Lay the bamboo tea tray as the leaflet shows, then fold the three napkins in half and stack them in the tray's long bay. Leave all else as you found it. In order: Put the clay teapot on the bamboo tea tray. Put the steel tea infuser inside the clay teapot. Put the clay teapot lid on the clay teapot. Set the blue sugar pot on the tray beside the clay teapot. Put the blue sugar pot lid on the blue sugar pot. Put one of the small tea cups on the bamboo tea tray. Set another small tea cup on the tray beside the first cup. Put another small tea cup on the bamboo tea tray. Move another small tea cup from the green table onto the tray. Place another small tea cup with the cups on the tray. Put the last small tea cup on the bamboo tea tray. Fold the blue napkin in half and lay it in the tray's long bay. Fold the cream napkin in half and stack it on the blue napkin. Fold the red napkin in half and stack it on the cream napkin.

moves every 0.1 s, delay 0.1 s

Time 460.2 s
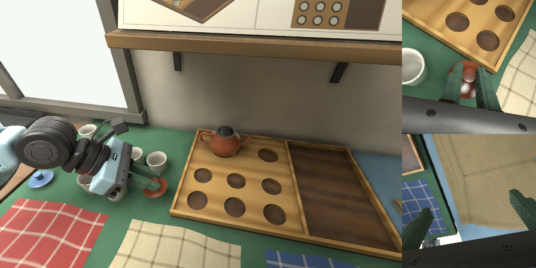C540 R631549262500600500598500481110e632507186 L477590316569571515522500402019e370550276 E512540

L527481525500484500500
L527481526500484500500e526492528
L527483526500484500500e530491528
L528485526500484500500e532493527
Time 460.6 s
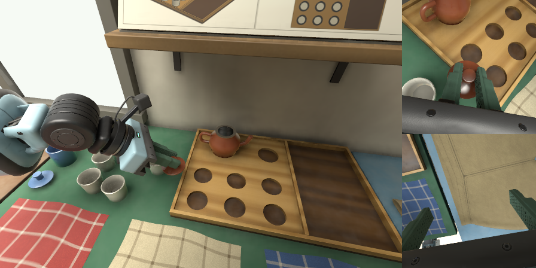C540 R631549262500600500598499481110e632507186 L486583325564571529541500409019e379548285 E512540

L530489527500486500500e534495526
L531493527501487500500
L532498527501488500500
L533499528500489500500
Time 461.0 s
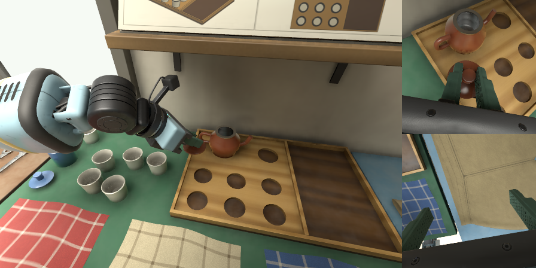C540 R631549262500600500598499481110e632507186 L501579339556571543561500421019e398546299 E512540

L532500528500489500500
L531500526500490500500e541497515
L526501522500492500500e535497511
L520501519501495500500e526499507
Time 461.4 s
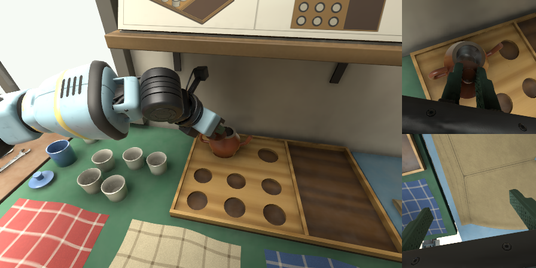C540 R631549262501600500598499481110e632507186 L513578349549571550571500430019e411546305 E512540

L512501513
L506501507500499500500
L503501503
L501500501
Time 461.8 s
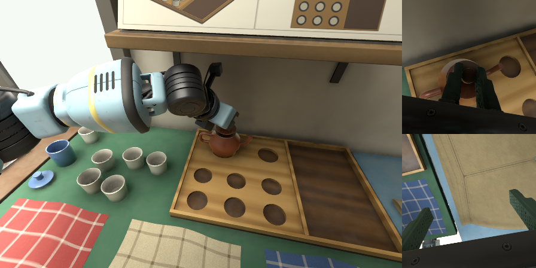C540 R631549262500600500598500481110e632507186 L519579355547571553575500434019e420546307 E512540

hold
hold
L499500500
L499501500
L499503500
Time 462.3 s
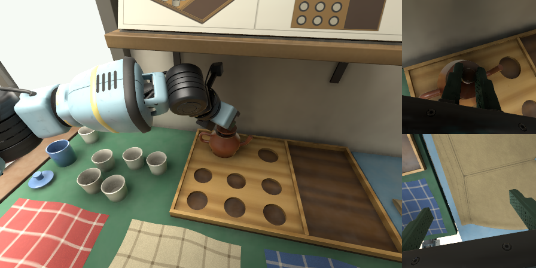C540 R631549262500600500598500481110e632507186 L519579355547571553575500434019e420546307 E512540

L499505499
L499505499
L499505500
L500504500
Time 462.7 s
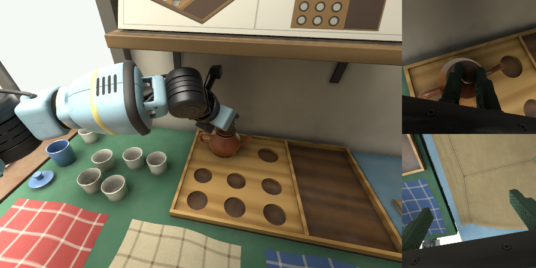C540 R631549262500600500598500481110e632507186 L519580355547571553575500434019e419547307 E512540

L500503500
hold
hold
hold
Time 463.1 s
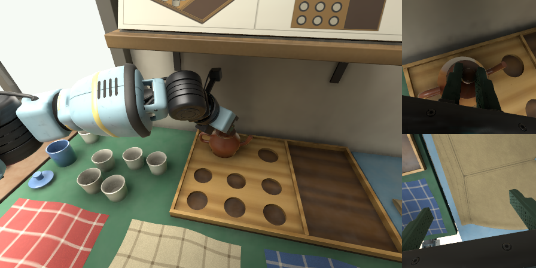C540 R631549262500600500598500481110e632507186 L519582355547571553575500434019e419547307 E512540

L500500500500500500527
hold
hold
hold
hold
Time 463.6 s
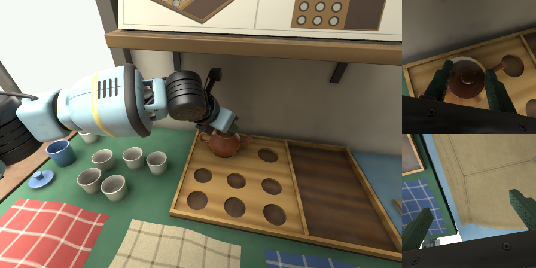C540 R631549262500600500598500481110e632507186 L519582355547571553575500434046e419547307 E512540

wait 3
L498498498
L495497495
L490495490
L484494486500500500503
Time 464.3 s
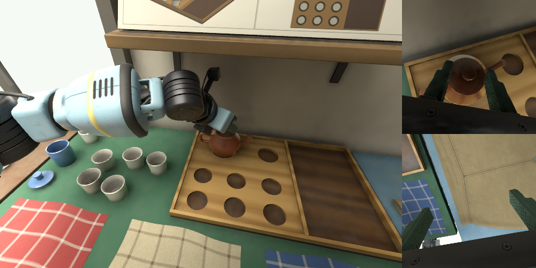C540 R631549262500600500598500481110e632507186 L517581353547571553575500434046e418547306 E512540

L475494486
L467496488500500500505e466496489
L459499492e460497485
L454500494500500500505e457499481
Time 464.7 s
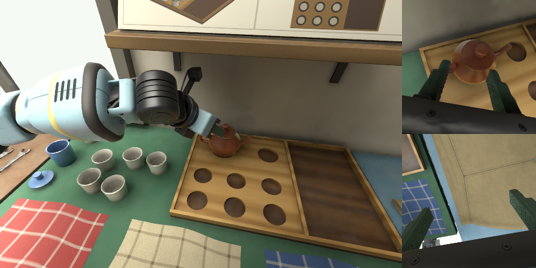C540 R631549262500600500598500481110e632507186 L503579348547571553575500434054e403546302 E512540

L451501495e456501477
L451500495500501500505e456500473
L450501495e458500470
L450502495499500500504e461500468
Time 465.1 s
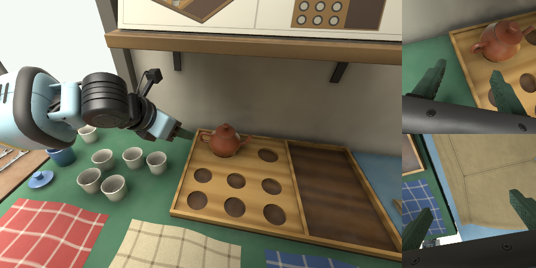C540 R631549262500600500598500481110e633507186 L482579345547570553575501433064e384546290 E512540

L450503496e465500467
L450503498498501501500e466499465
L451504499498502502500
L450505500498501503505
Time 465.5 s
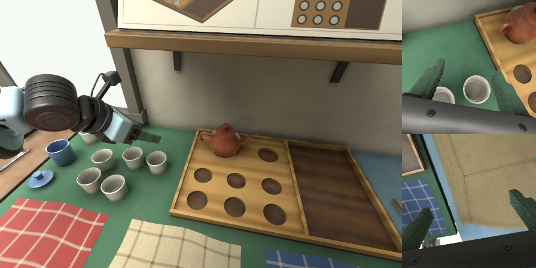C540 R631549262500600500598500481110e632507186 L460580344547572551574500432068e370546275 E512540

L450507500497501503500
L450506501497502503503
L450506501497502503500
L450506501497502503503
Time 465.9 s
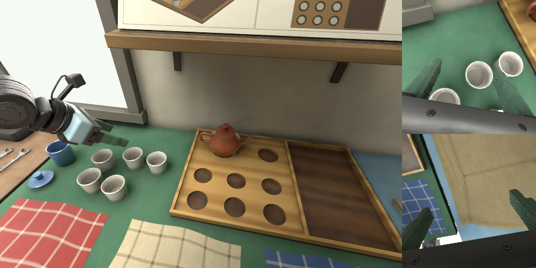C540 R631549262500600500598500481110e632507186 L439583343545576547572500431076e361546262 E512540

L450506500497502503500
L450506500497502503503
L450507501497502503500
L452507501498501503500
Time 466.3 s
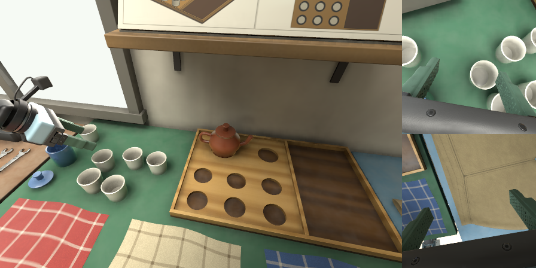C540 R631549262500600500598500481110e632507186 L420585343544579542570500429082e358546255 E512540

L458507502498501503500
L464507503
L473507505
L480507506
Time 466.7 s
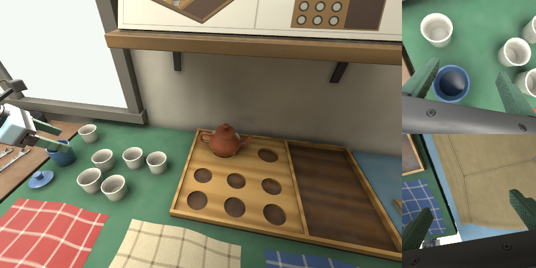C540 R631549262500600500598500481110e632507186 L403588344542582540569500428082e356545250 E512540

L487505505
L492503503
L497502502
L499501501
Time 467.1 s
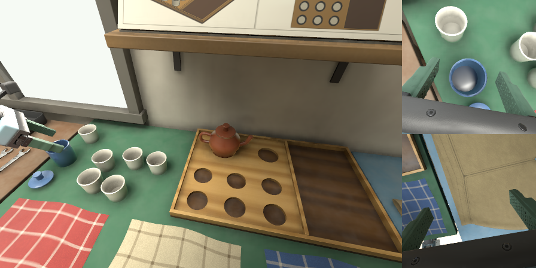C540 R631549262500600500598500481110e632507186 L398590346542582540569500428082e356545250 E512540

hold
hold
L501505499499501501500
L501510499498502502500
L501517499497503503500
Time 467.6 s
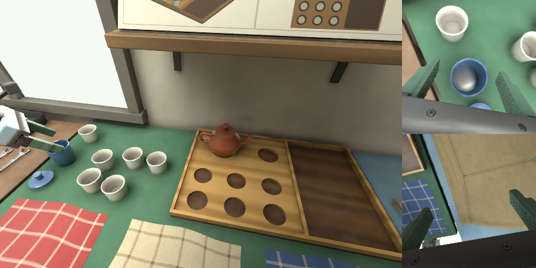C540 R631549262500600500598500481110e632507186 L398591346542582539569500427082e356546250 E512540

L502520498497503504500
L502518498497502504500
L501513499498502503500
L500507500
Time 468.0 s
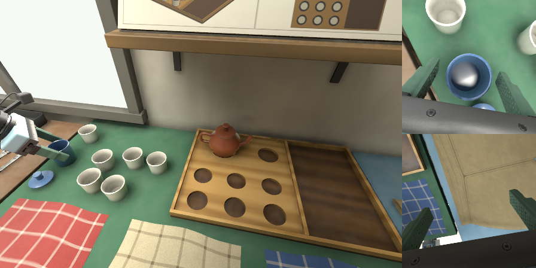C540 R631549262500600500598500481110e632507186 L399598345539586534566500425082e357547252 E512540

hold
L500500500
hold
L500500500500500500497
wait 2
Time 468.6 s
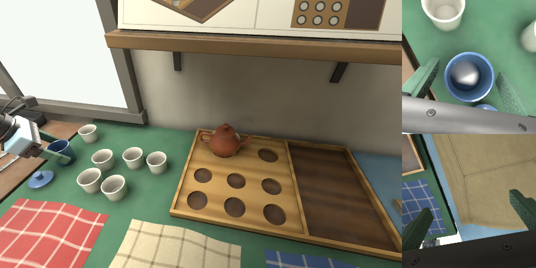C540 R631549262500600500598500481110e632507186 L398600345538586533565501424079e358547253 E512540

L500500500500500500497
hold
L500500500500500500497
hold
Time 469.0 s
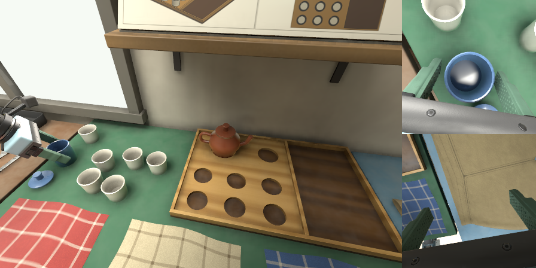C540 R631549262500600500598500481110e632507186 L398600345538586533565501424073e358547253 E512540

L500500500500500500497
hold
L500500500500500500497
hold
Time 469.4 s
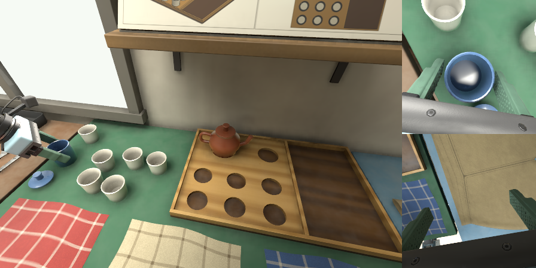C540 R631549262500600500598500481110e632507186 L398600345538586533565501424070e358547253 E512540

L500500500500500500497
hold
L500500500500500500497
hold
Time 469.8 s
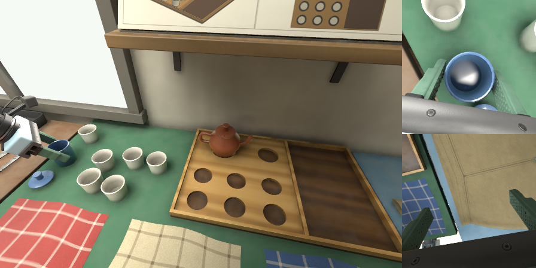C540 R631549262500600500598500481110e632507186 L398600345538586533565501424061e358547253 E512540

L500500500500500500497
hold
L500500500500500500497
hold
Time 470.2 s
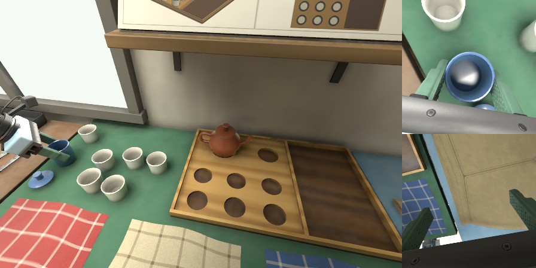C540 R631549262500600500598500481110e632507186 L398600345538586533565501424057e358547253 E512540

L500500500500500500497
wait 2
L501496500
L501491499
L502484499
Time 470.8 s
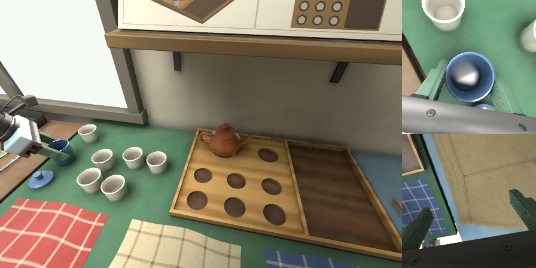C540 R631549262500600500598500481110e632507186 L399598345538586533565501424057e357547253 E512540

L504479499
L510477498
L519479496
L531483494
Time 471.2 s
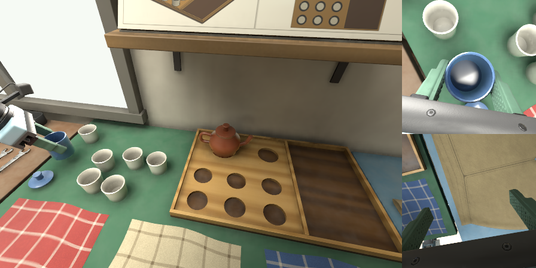C540 R631549262500600500598500481110e632507186 L403589344538586533565501424057e358546253 E512540

L541488492
L546491491499501500500
L548494490
L550496491500502499500
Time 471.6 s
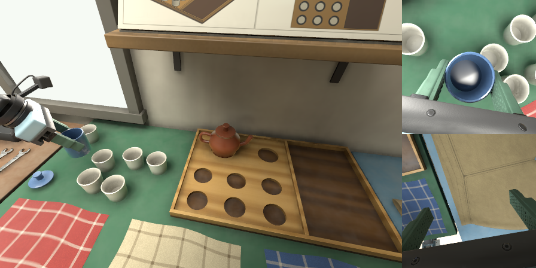C540 R631549262500600500598500481110e632507186 L419585341538587532564500424057e359546257 E512540

L551498491500502499500
L551499491500502500500e513500525
L550499491500503500500e516499527
L550499492500503500500e519500529
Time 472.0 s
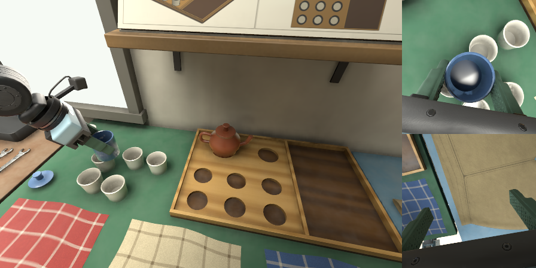C540 R631549262500600500598499481110e632507186 L441585337539587531562501422057e364547266 E512540

L550500492500503499500e522502530
L550500491500503499500e524502530
L549500491500503500500e526501530
L550500491
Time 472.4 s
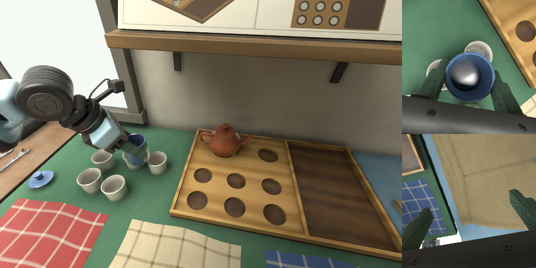C540 R631549262500600500598500481110e632507186 L462585334541586530559500419057e373547279 E512540

L550500492500502500500
L550499492500503500500
L550500492500504500500
L550501494500504499500e538499524
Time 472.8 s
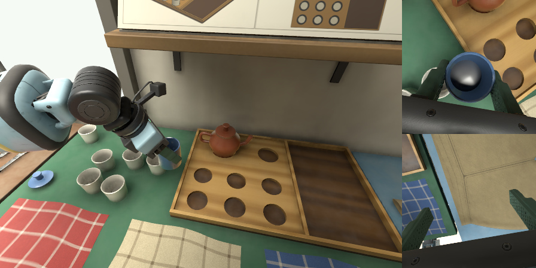C540 R631549262501600500598499481110e632507186 L484585331541587528556500417057e387548292 E512540

L550502496500505499500e541498522
L550502498500506500500e543499520
L550503499500507500500
L551503499501507500500
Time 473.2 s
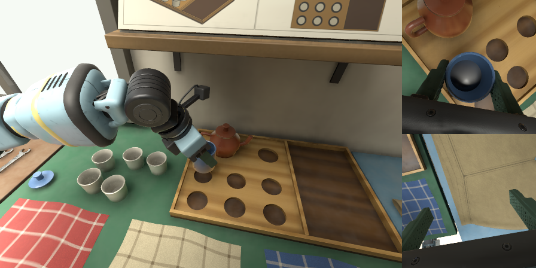C540 R631549262500600500598499481110e632507186 L506586330543587524549500413057e405548302 E512540

L551503499501508500500
L550503500500508499500
L548503502500507499500e545499506
L545504507501506500500
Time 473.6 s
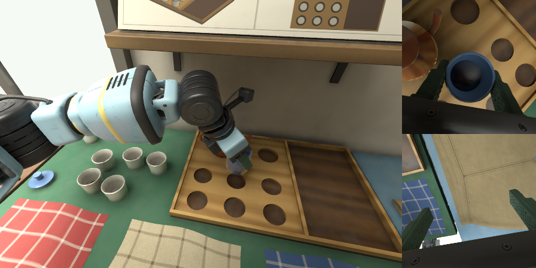C540 R631549262501600500598499481110e632507186 L530588330546587519538500407057e430549308 E512540

L540504512501505500500
L534505519500504499500
L529506524500504499500
L526507525501503500500
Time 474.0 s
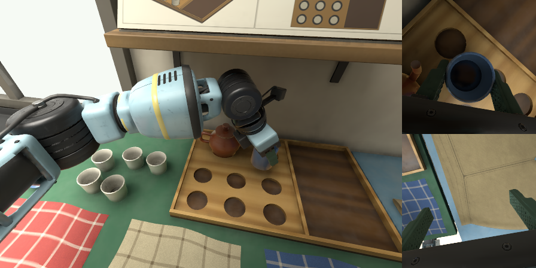C540 R631549262501600500598499481110e632507186 L544590336547587516532500405057e443550308 E512540

L523507524501502500500
L516508521500502499500
L508508517
L502506512501500500500
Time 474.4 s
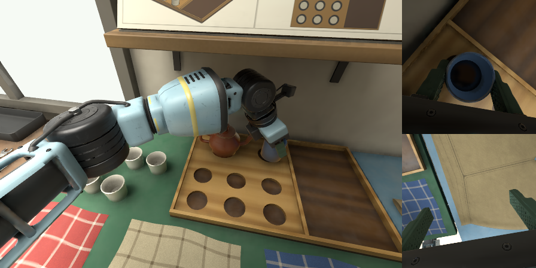C540 R631549262500600500598500481110e632507186 L553593345548587514528499404057e456552306 E512540

L500503507
hold
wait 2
L499501501
L499502501
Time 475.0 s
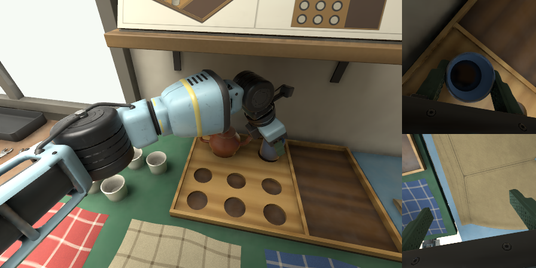C540 R631549262500600500598500481110e632507186 L553594348548587514528500404057e458553305 E512540

L498503501
L499504501
L499505500
L500506500
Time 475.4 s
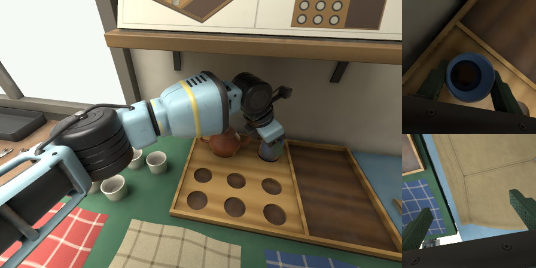C540 R631549262500600500598500481110e632507186 L552596348548587514528500404057e458554305 E512540

L500505500
hold
L500501500
hold
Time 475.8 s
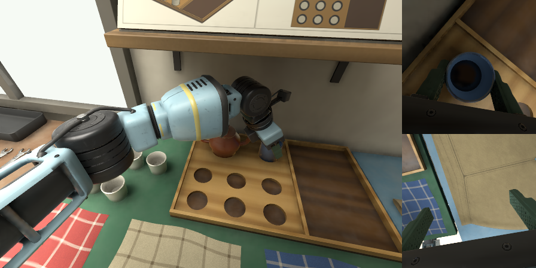C540 R631549262500600500598500481110e632507186 L552598348548587515528500404057e458554305 E512540

hold
hold
L500500500500500500518
hold
hold
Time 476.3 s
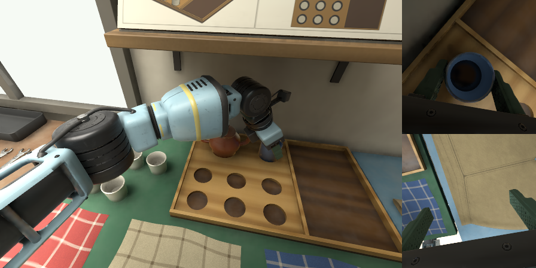C540 R631549262500600500598500481110e632507186 L552598348548587514528500404075e458555305 E512540

hold
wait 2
L499496499e499494501
L499491499
L498483499
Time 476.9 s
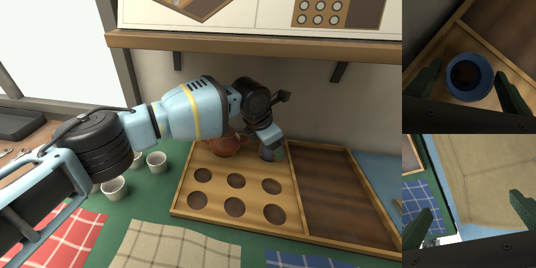C540 R631549262500600500598500481110e632507186 L552597348548587515528501404075e458553305 E512540

L497479497
L492478491500497499500
L485483482500495498500
L477488474501492497500
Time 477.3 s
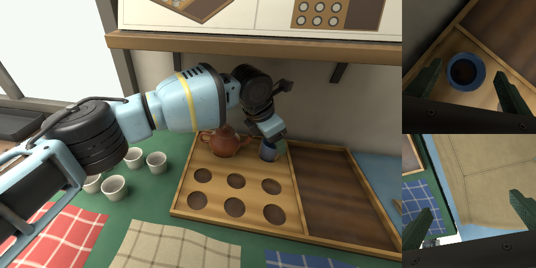C540 R631549262500600500598500481110e632507186 L550589345548586516531500405075e451550307 E512540

L472492468501490496500e455497505
L467496467501490496500e455497503
L463497471501490496496e456500500
L458499480501492497500e453501497
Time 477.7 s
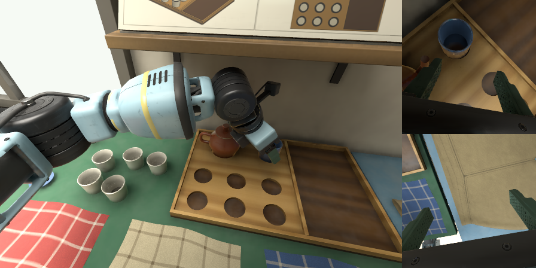C540 R631549262500600500598500481110e633507186 L537585332550583525544501410075e432549308 E512540

L452500488501493498500
L448502495500494499497
L446502497500495499500
L446501499501495499497
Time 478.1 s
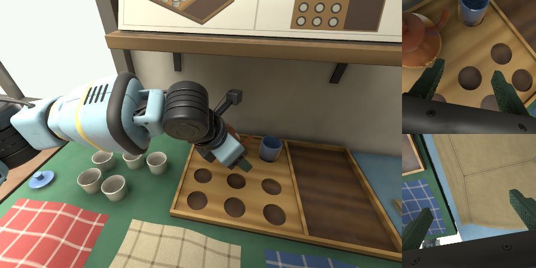C540 R631549262500600500598500481110e633507186 L519585327550581532553501415068e416550306 E512540

L446501498501495499500e449499479
L446501498500494499497e449498475
L446501498500494499500e449499470
L446501499501495499497e453499466
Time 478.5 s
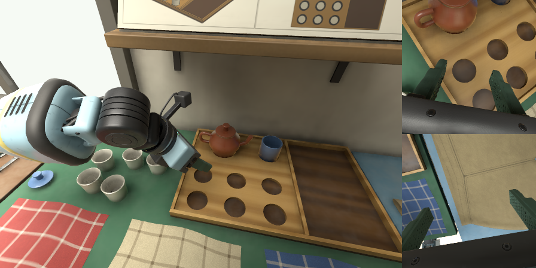C540 R631549262500600500598500481110e632507186 L496585326549579537559501420062e394550297 E512540

L447501499501495499500e454498462
L447501498501495498497
L447501498501495498500
L446502499501495499500
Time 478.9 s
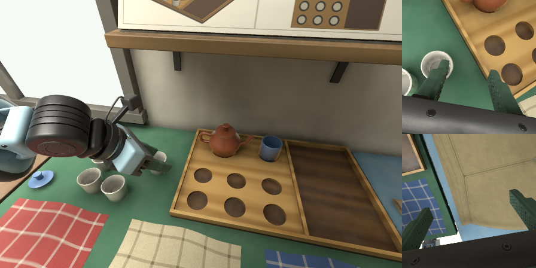C540 R631549262500600500598500481110e632507186 L470586325548577542566500425056e369549275 E512540

L447503499500496500496
L446504500500497500500
L446504501500498500500
L446505501500498500500
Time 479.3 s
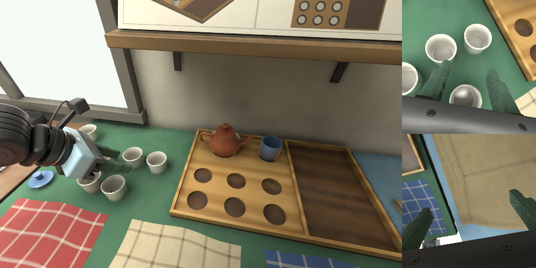C540 R631549262500600500598500481110e632507186 L447587324546576545570500429052e358546253 E512540

L446505501500497500497
L446505501
L446505501500498500500e494496465
L446505501500497500500
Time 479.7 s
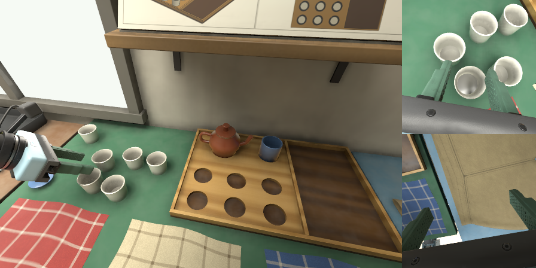C540 R631549262500600500598500481110e632507186 L424589324545576547572500431049e353543236 E512540

L446505501500497501497
L451507501500498501500
L458508502
L467510503500499500500
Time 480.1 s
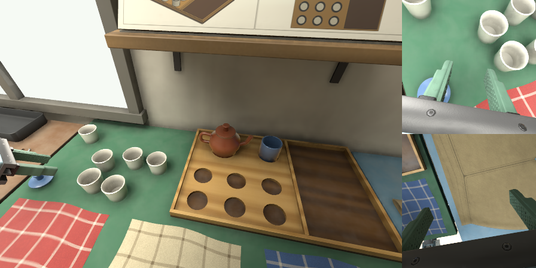C540 R631549262500600500598500481110e632507186 L402591325543576548574500433046e353542226 E512540

L477511503
L486508503
L491505502
L496503501
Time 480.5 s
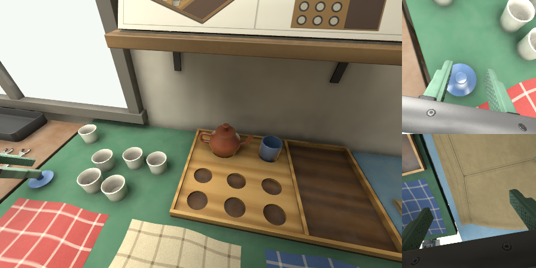C540 R631549262500600500598500481110e632507186 L393595325543576548575500434046e353542225 E512540

hold
L500500500
hold
L500500500
L500503500
L500506501
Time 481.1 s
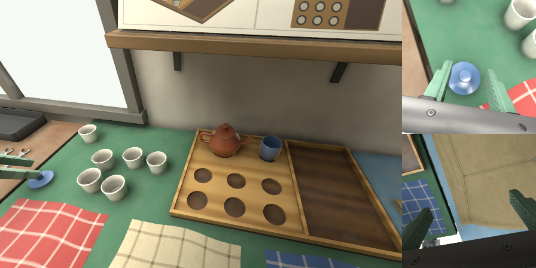C540 R631549262500600500598500481110e632507186 L392596326543576548575500434046e353542225 E512540

L500510501
L500513501
L500513500
L500509500
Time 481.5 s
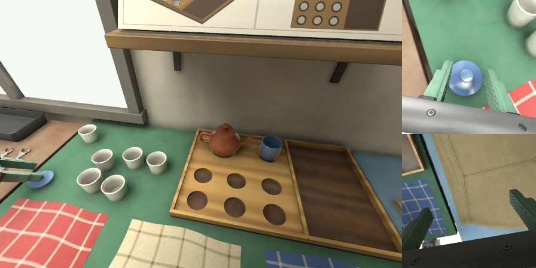C540 R631549262500600500598500481110e632507186 L392600326543576548575500434046e353542227 E512540

L500504500
hold
hold
L500500500500500500497
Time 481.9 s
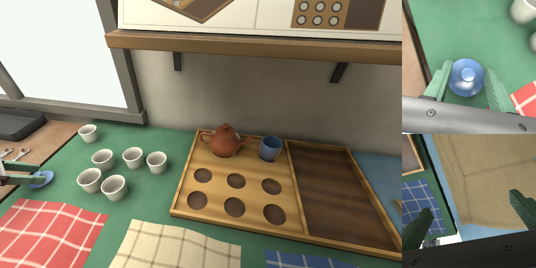C540 R631549262500600500598500481110e632507186 L392602326543576548575500434046e353542227 E512540

hold
L500500500500500500497
hold
L500500500500500500497
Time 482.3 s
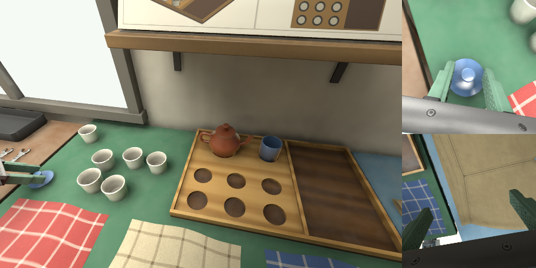C540 R631549262500600500598500481110e632507186 L392602326543576548575500434040e353542227 E512540

hold
L500500500500500500497
hold
L500500500500500500497
